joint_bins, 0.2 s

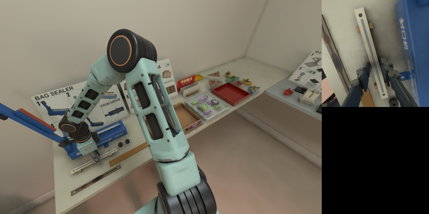R joints 10 43 45 114 -46 42 -27, 434 193 30, 0 0 -100, 100 0 0, 30. Torso joints 351. Base. Camera -10 90 673, 62 -40 -68, -54 -84 0

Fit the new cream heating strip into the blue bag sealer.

128 128 128 128 128 128 128 0 128 128 128 128
